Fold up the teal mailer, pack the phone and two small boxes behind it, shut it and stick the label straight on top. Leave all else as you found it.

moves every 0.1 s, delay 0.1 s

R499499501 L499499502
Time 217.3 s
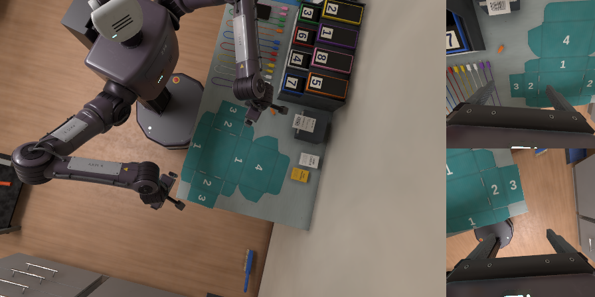C583 R449772240500600500454500411110e378685262 L533769315500600500455500411110e515690388

R499498502 L499498502
R499495502e503495499 L499495501e500496497
R500490501e503490499 L500490501e500491497
R500485501e503486498 L500486502e500487498
R499481502e503482498 L499482502e500484498
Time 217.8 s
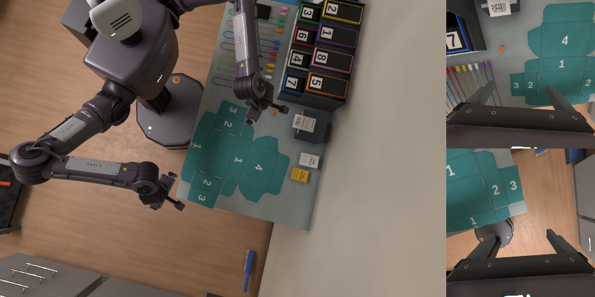C583 R449769240500600500454500411110e378683262 L533766315500600500455500411110e515688388

R499478502e502479499 L499478501e500480497
R499475501e503477500 L499475501e499478497
R499473501e503477501 L499473502e498478497
R500475502e503478500 L499476502e499479498
R500479502e503479499 L499479502e500481497
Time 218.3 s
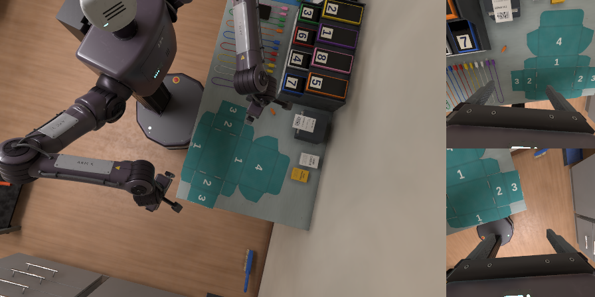C583 R449756240500600500454500411110e378671262 L533753315500600500455500411110e515677388

R499480502e503480499 L500480502e500481497
R499480501e502481498 L500481501e500481497
R499479501e503480498 L499480501e500481497
R499478502e503479499 L499479502e500480498
R499479502e503479499 L499479502e500480498
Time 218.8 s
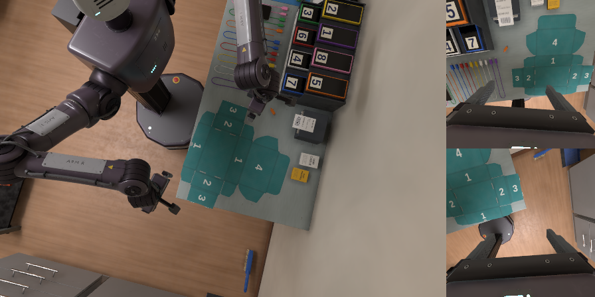C583 R449745240500600500454500411110e378660262 L533742315500600500455500411110e515665388

R500479502e503479499 L499479502e500481497
R500480502e503480498 L500480502e500481497
R499479501e503479499 L500479501e499480497
R499478501e503479499 L499478501e499480497
R499479502e503480499 L499479502e500481498
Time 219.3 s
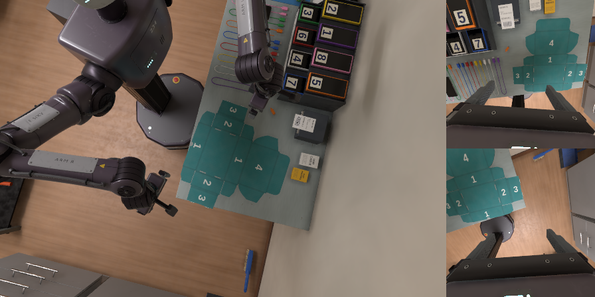C583 R449734240500600500454500411110e378649262 L533730315500600500455500411110e515654388

R499480502e503480499 L499480502e500482498
R499479502e503480499 L499480502e500482497
R500479502e503480498 L499480502e500481497
R500479502e503480498 L499480502e500481497
R499480501e503480498 L500480502e500481497
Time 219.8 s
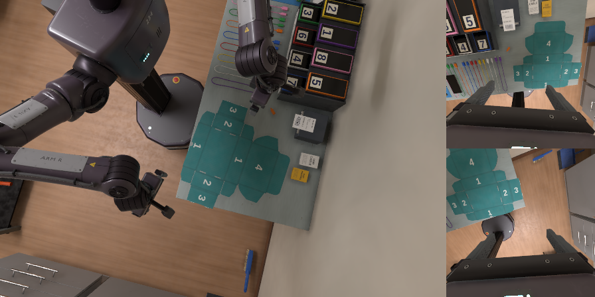C583 R449722240500600500454500411110e378637263 L533719315500600500455500411110e515643388

R499480501e503479499 L500480502e500481497
R499478502e503479499 L499479502e499480497
R499478502e503479499 L499479502e499480497
R499481502e503480498 L499481502e500482497
R499485502e504482496 L499485502e502484497
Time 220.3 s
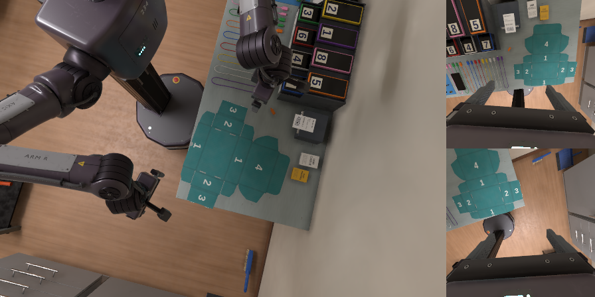C583 R449711240500600500454500411110e378626263 L533708315500600500455500411110e515631388

R500489502e504486496 L499490502e502488497
L500494501
R499498502 L500498502
hold
hold
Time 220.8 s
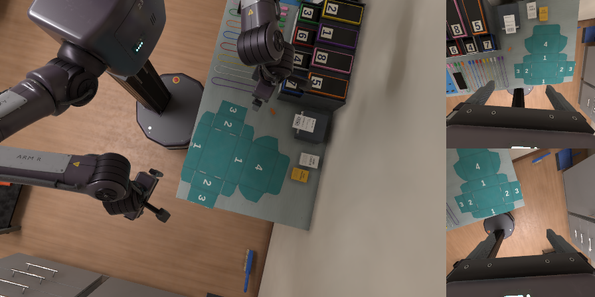C583 R449708240500600500454500411110e378621262 L533704315500600500455500411110e515626388

hold
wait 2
L499501500499501500500
L499505498498503501500
L498510496497505501500e508511498
L498514494496506501500e511516499
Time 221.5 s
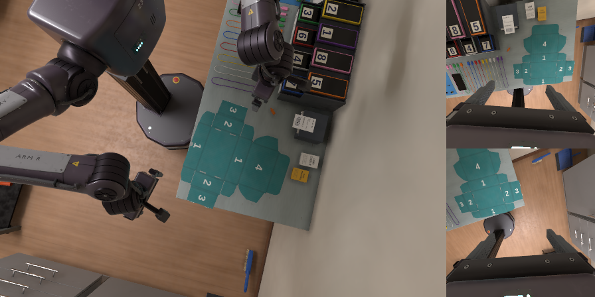C583 R449708240500600500454500411110e378621262 L533705314499600499453499412110e516627389

L498517492495507502500e513520500
L497520489493508502500e514524501
L497522488492509502500e515528503
L497524487491509501500e516532504
L498525485489509501500e516535506
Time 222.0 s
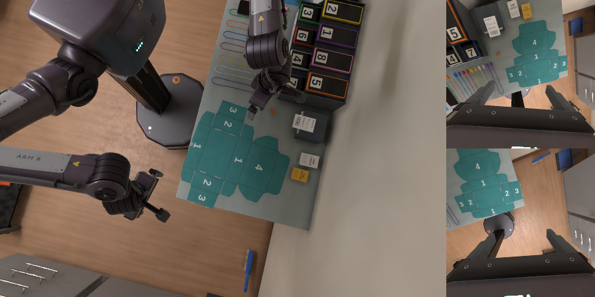C583 R449708240500600500454500411110e378621262 L532716308495599489441488420110e523638390

L499526485488508501500e515539509
L502526487487506500500e514543512
L505526489487504498500e511543513
L509526491487502497500e508544515
Re504500498 L512526494488500497500e505548517
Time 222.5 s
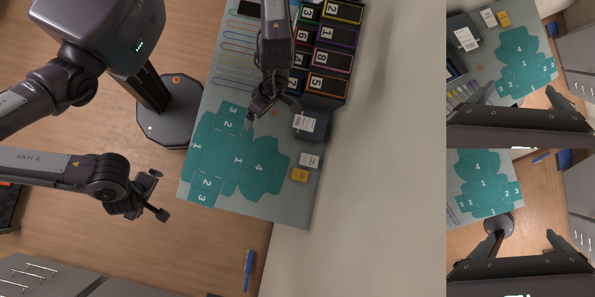C583 R449708240500600500454500411110e378620262 L533731300493594468431472434110e531660396

L517527500489498496500e502547519
L521529506491495494500e498546522
L525529512493493493500e495544523
L527530519495492493500e492541524
L528532526498491493500e489539525
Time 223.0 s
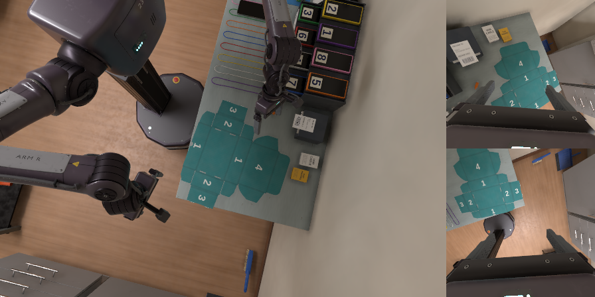C583 R449708240500600500454500411110e378621262 L543747300504587451432467435110e532685408

L528532533500490492500e486535525
R499499501 L528532538502490492500e485531525
L526531542504490492500e485526524
L523529544506490493500e485522522
L520526545507491494500e485518520
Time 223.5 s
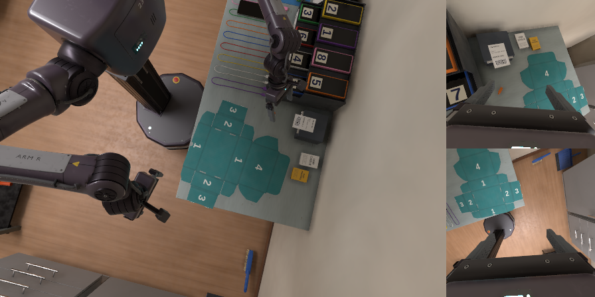C583 R449708240500600500454500411110e378621262 L559765319525586456440477423110e524703423

L516524544508492494500e485516518
L513520541507493495500e487513516
L510516537507494496500e489509513
L507513531506495497500e491507510
L505510524505496498500e493505507
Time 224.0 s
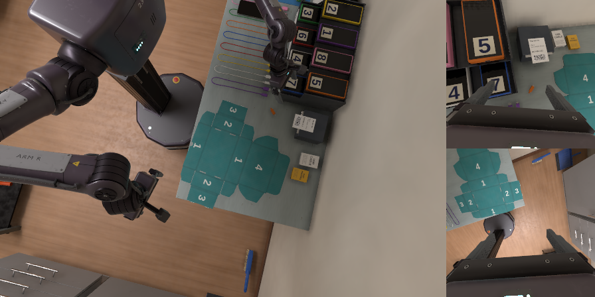C583 R449708240500600500454500411110e378621262 L568777341539588472451494413110e516711434

L503506516503498498500e496503504
L501502508501499499500
hold
L499499501
hold
hold
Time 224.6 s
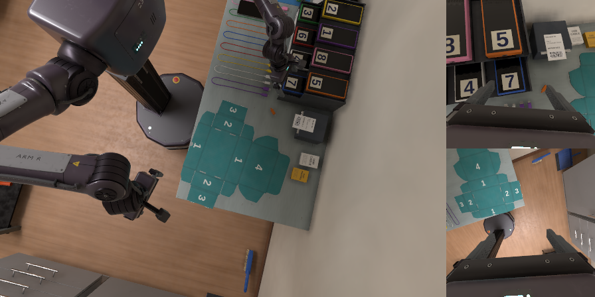C583 R449708240500600500454500411110e378621262 L570781349542588478454500411110e514713437

hold
hold
L499499502
hold
hold
L499499501
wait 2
R499500501
R501501499500500499500
R503503496500500497500
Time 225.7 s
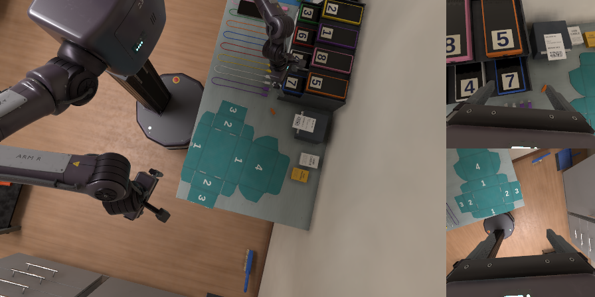C583 R449708240500600500454500411110e378621262 L570781349542588478454500411110e514712437

R505506492499501495500
R507508489499501493500e495516489
R509510487499501492500e494522486
R511514484499502492500e495525484
R513518483499502491500e496528483
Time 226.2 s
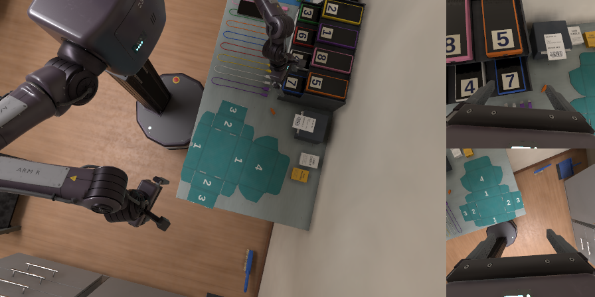C583 R454713234511599499453505412110e375628257 L570781349541588478454500411110e514713437

R516521482499502490500e495532483
R517524482499503490500e497537483
R519527483498503490500e499541483
R522531486498503490500e501543484
R524535489498504491500e505546485
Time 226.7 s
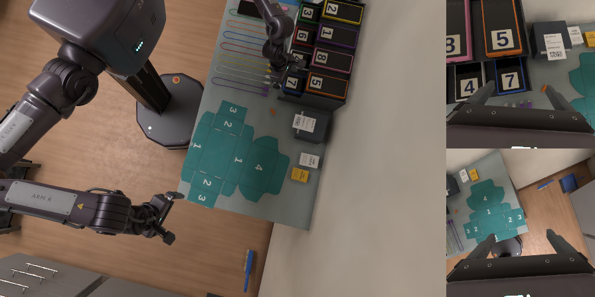C583 R464726223530595497451512414110e373646249 L570780349542588478454500411110e514713437

R526537493498504492500e510550486
R529539497498503493500
R531541502497502495500
R532542508497502496500e523553494
R535540514497502497500e526549497
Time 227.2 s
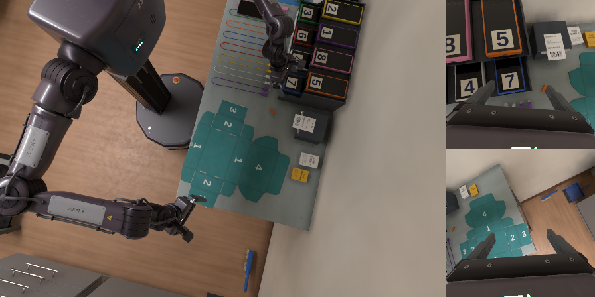C583 R480749221541591492447516416110e378672242 L570781349542588478454500411110e514712437

R537538520497501498500e531545499
R537535525497500499500
R536532528496499500500
R535528531496498500500
R533523532496498500500
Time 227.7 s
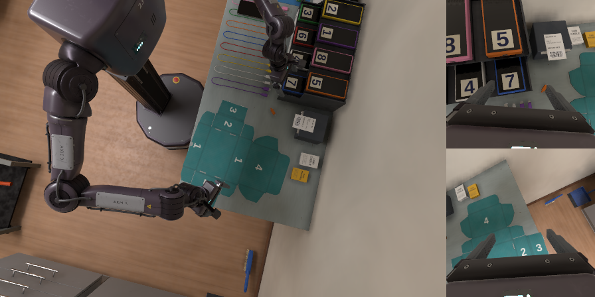C583 R501769232543589486448512416110e394696242 L570781349542588478454500411110e514713437

R530519532495498501500e533523509
R527515531495497501500
R524511530496497501500
R521509527496498501500
R517505522496498500500
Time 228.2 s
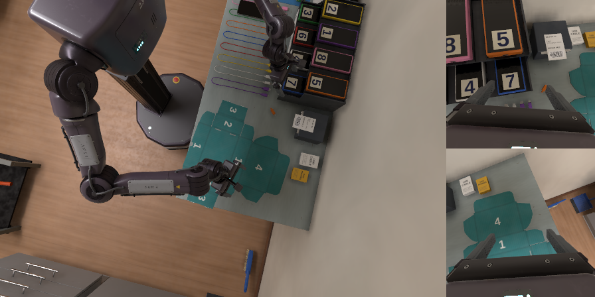C583 R517779249542589481452504413110e411709248 L570781349542588478454500411110e514712437

R513504518497498500500
R508502514498498500500
R505500509
R502499504
hold
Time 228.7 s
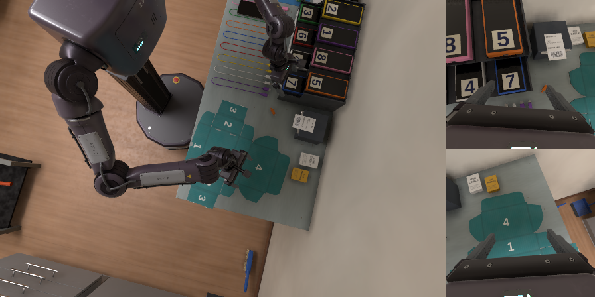C583 R523781257542588479454500411110e418713251 L570781349542588478454499411110e514712437

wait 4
R498499501
hold
hold
hold
B499497501
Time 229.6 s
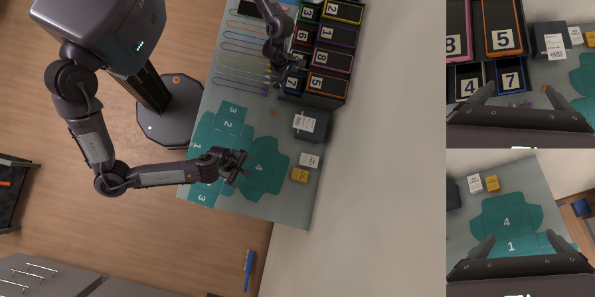C583 R523781257542588479454500411110e418713251 L570781349542588478454500411110e514712437

B498488504
R498499500 B495477508
B493466511
L495497496501500499500 B491456514
R496499497 B490449516
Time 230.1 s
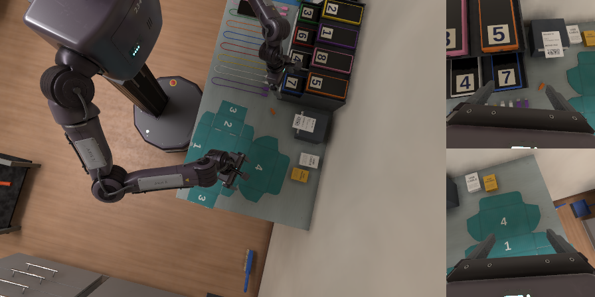C583 R520781253542588479456500410110e415713244 L565781346542588479456499410110e507713432

B490445517
B490444518
B490445519
B490448518
B491452516
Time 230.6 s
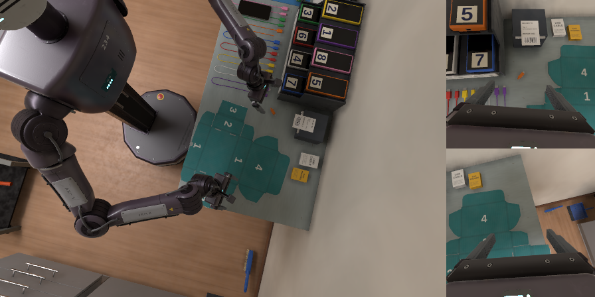C583 R508781234544588483462500407110e405713220 L547780330544588483462500407110e484712413

B492460513
B494469510
B496480506
B498491503
hold
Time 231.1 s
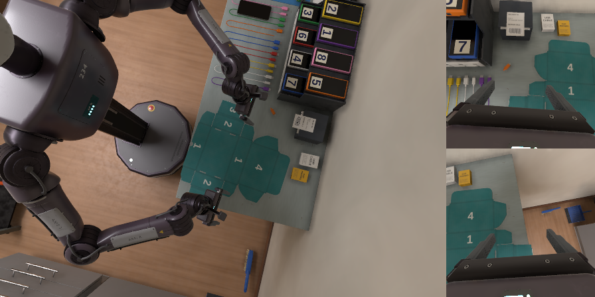C583 R502781222545588485467501406110e400713203 L536780319545588485467501406110e469712400

hold
hold
hold
R497499497500500500500
hold
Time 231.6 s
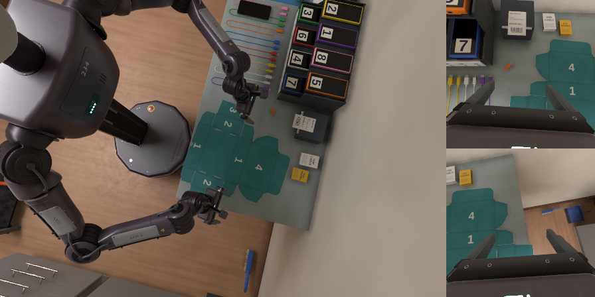C583 R502780223544588485467500406110e399713203 L536781321544588484467500406110e469712400

hold
hold
hold
R500507502500500501460 L499507499500500501460
R500516503501500502460 L498516497501500502460
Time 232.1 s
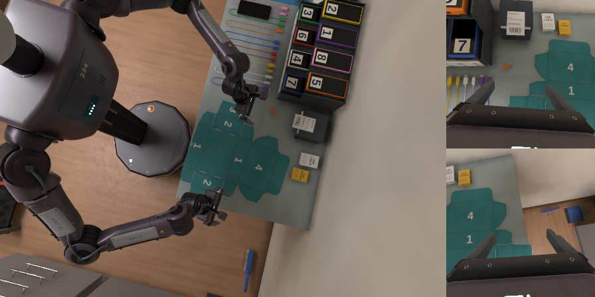C583 R502780222544588485467500406110e399713203 L536781320544588485467500406110e469712400

R500524504501500503460 L497524495501500503460
R501529504501500504500 L498528494501500504500
R501531505501500504460 L498531494502500505460
R501531506502500504460 L498531494502500504460
R501529506502500504460 L497529495501500504460
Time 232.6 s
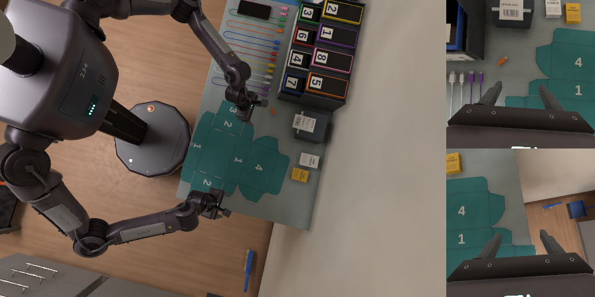C583 R503794224538591486467500406075e404717208 L536794317538591487467500406072e469717393

R501525505501500504460 L497525496501500504460
R500519504501500503460 L498520496501500503460
R500513502500500502460 L498514497500500501471
R499507501500500501465 L498506499500500500500
hold
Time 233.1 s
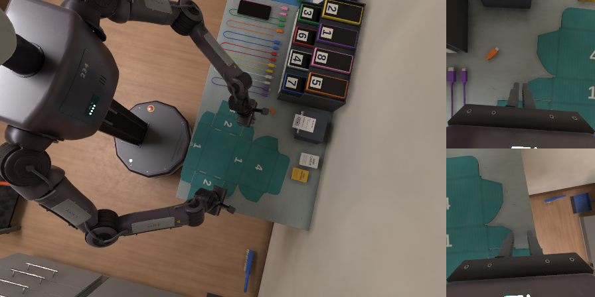C583 R504807226532594488467500406020e409720214 L535808315533594488467500406000e469720385

L499499501500500500500
hold
R499500501 L500500501
R499505503 L499505501
R499510504 L498510501
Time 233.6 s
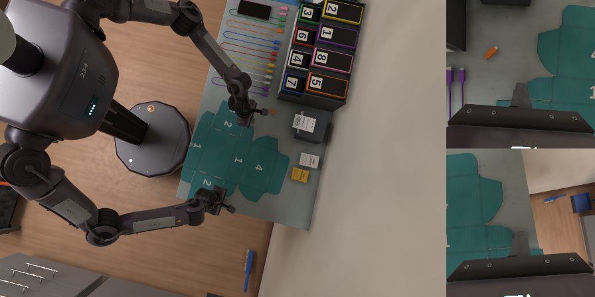C583 R504808227532594489467500406000e409720214 L535808315532594488467500406000e469720384

R499511503 L498511501
R499510501 L499510501
R499506501 L499506500
hold
R499503501500500500500
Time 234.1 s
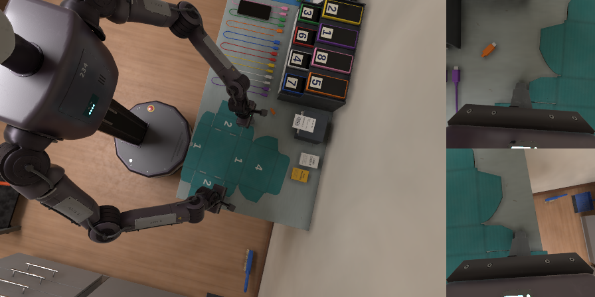C583 R504813228532594488467500406000e410721216 L535813315533594488467500406000e469721383

hold
L499503499
R500501504e506498502 L497502496
R502500507 L496501492
R503500510 L495500490
R503499509 L495500490
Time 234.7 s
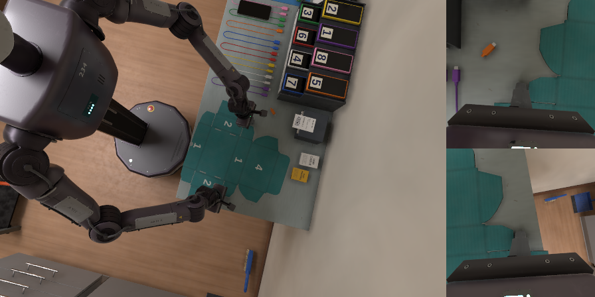C583 R504813228532594488467499406000e411721216 L535813315533594489467501406000e469721382

R501495506 L497496494e504498496
R501490505 L497491494
R501485507 L497484493
R501481509 L496480491
R502478512 L495478488
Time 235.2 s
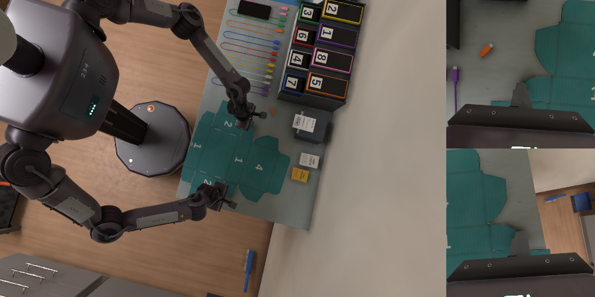C583 R505809230532594487466499406000e411721216 L534810312533594490467501406000e470720382

R504478515 L494478485
R506481520 L492480481
R508484523 L491484477
R509490527504499499500 L490490473496501501500
R510497529506499498500 L489497471494501502500
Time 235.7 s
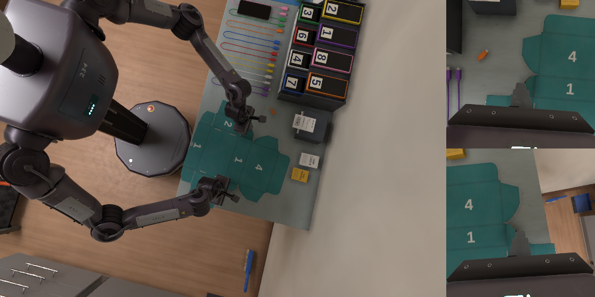C583 R508799238532594488467499406000e413721217 L531799305533594489467501406000e471720380

R509506528507499498500e509502510 L489507472493501503500
R508514526507499498500 L491512473493502503500
R508519522506499497500 L492516477493502502500
R505519519506498497500 L492518482493501502500
R502520514507498497500 L493520487493501502500e499502489
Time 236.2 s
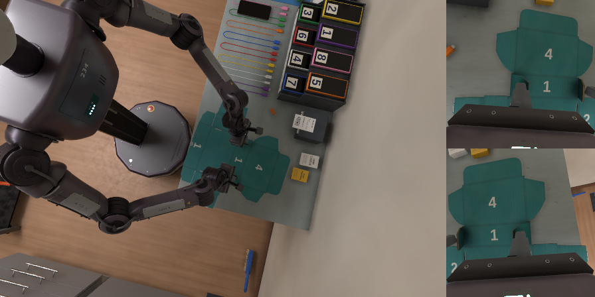C583 R513803252536593500469512406000e417723223 L527803290528593477465488407000e469723373

R501518509506499498500 L495518492494501502500
R499502501501500500500 L499501500499500500500
R497484494495501501500 L501484508504499498500
R493475484492501502500 L505475517507499497500
R490476476492501503500 L507476525509499497500
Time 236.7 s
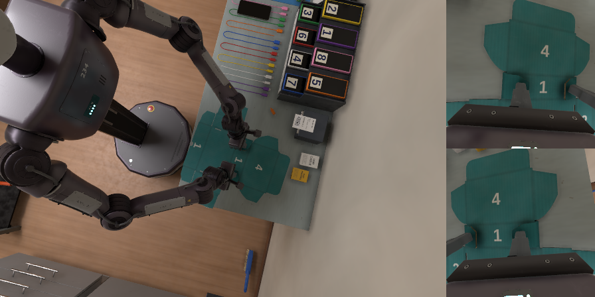C583 R514806255537593504470516406000e417724225 L525806288526593473465483408000e469723372

R487484466491502503500 L512484534510498497500
R483494461491502504500e495492486 L512494540509498497500
R474502465495501505500e490494484 L501502543507500500500
R465506473499499506500 L489507544504501505500
R458508476502498507500 L483508546503501507500
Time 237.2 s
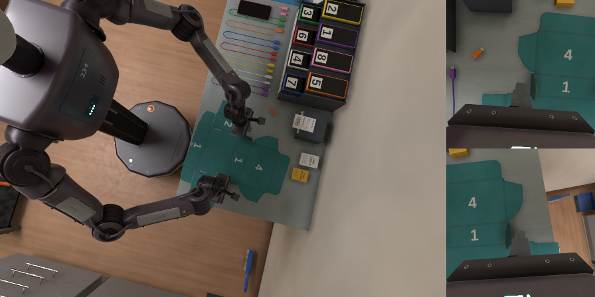C583 R505800237531595490467500406000e412721216 L530800306530595488466499406000e470720381

R456508475503498507500 L481508547503502507500e495494526
R456509474502498507500 L482509547503502507500
R458510475502498508500 L483510546503502508500
R464514479503499510500 L485514540504502510500
R472517484504499512500 L489517530505501511500
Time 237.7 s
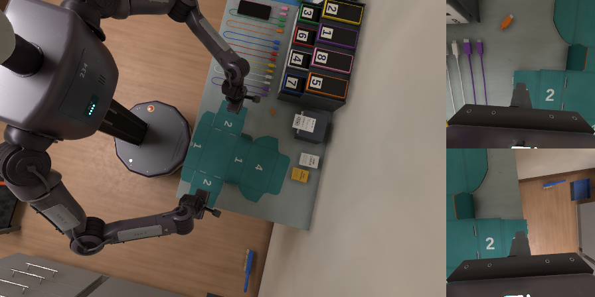C583 R482805223518598494471500404000e398719207 L520805332517598493463500407000e466718397

R485518492503499512500 L494518516504501511500
R495516498503500509500 L498516504504500509500
R499509501502500505500 L499509500503500505500
R498502501500500502500
R498498501
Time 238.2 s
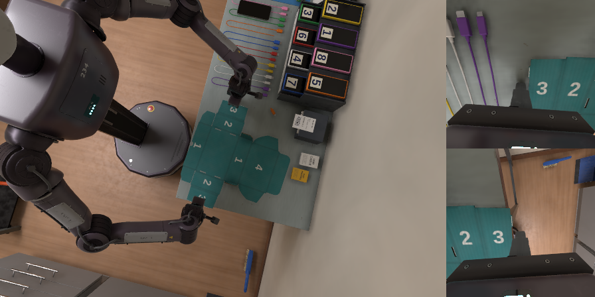C583 R475814219500600500472501404000e404719210 L518814340500600500462500408000e468718391

hold
R500499500
R501500503 L498500497
R501499507 L498500494
R501499508 L498500492499501500500
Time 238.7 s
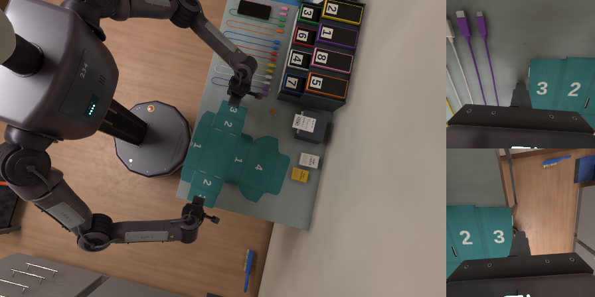C583 R475814220500600500472500404000e404719210 L518814340500600500462500408000e469719391

R501499506 L498500492
R501496504499501497500 L498497494499500497500
R501492504499500494500 L498492494497500494500
R501486506498500489500 L497486494495500490500
R501481508497500485500 L496481493493501486500
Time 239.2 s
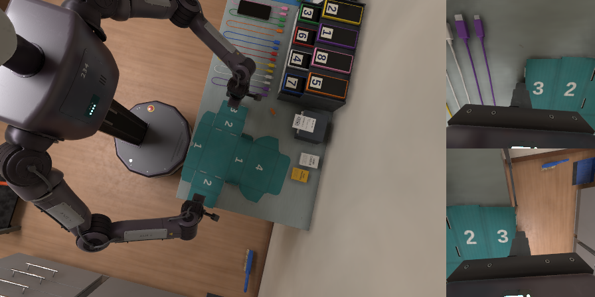C583 R475812221503600498471499404000e402720209 L518812338504600499462501408000e467719392

R502477512496499481500 L495477490491501483500
R504475515495499479500e467488484 L494474487490501481500
R505473518496499482500 L493471483491501483500
R506472519497499487500 L492471481493501487500
R507474521498499489500 L492473478494501490500
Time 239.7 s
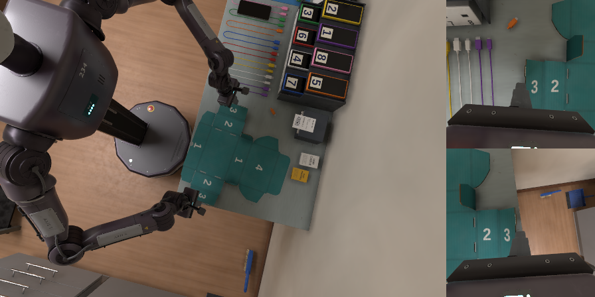C583 R477800226535593488470499405000e385715201 L516800334534593487462501408000e458714410

R507478520498499490500 L493477480495500491500e499494506
R500492504 L498491497
R493508485501500501500 L504507515500501501500
R490520476502500505500 L507520524502501505500
R490525476502500505500 L508525525502500506500
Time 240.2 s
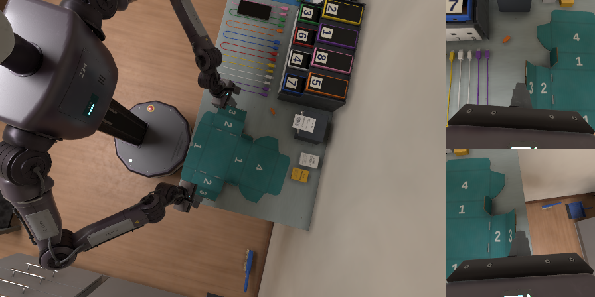C583 R478793229545588486471499404000e381712199 L515793330544588482461500408000e457711414

R494517486502500503500 L505517516
R497505495
hold
hold
hold
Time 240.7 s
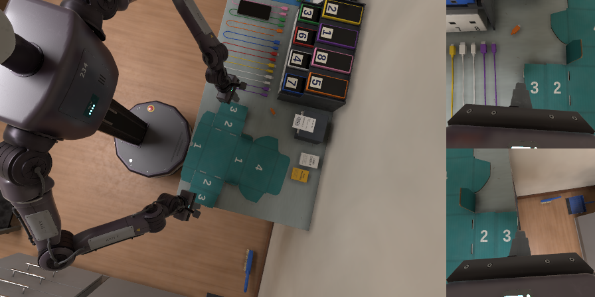C583 R476800222540591488471500404000e380712199 L517801337539591483461500408000e457711415

hold
L500500499
R500500500
hold
hold
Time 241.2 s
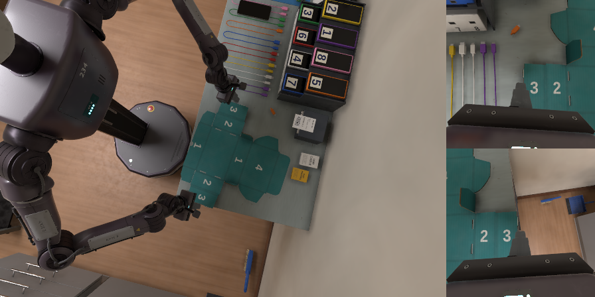C583 R476801222540591488471500404000e380712199 L517801337539591483461500408000e457711414

hold
R490499504500500501500 L490499504500499501500
R480499507500501501500 L481499508
R471498509500502501500 L472498511501498501500
R465498511500502502500 L466499513501498502500
R465500513501502503500e488491495 L464500512501498503500
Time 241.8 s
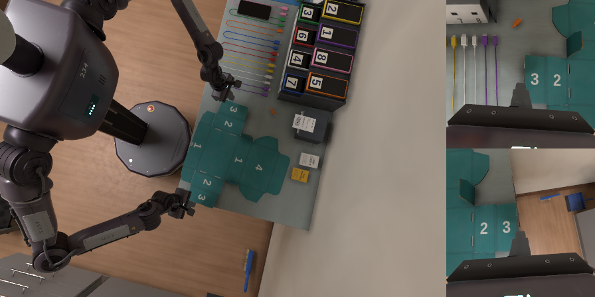C583 R469800224539591487469500405000e376710198 L510800340538591485463500407000e454709418

R470504516501502503500e492495497 L466503507501498503500
R485511521501502503500 L475511494501498502500
R499518526 L483519481501499502500
R508521527501500502500 L490521474501500502500e505524477
R510520524 L493519474501500502500
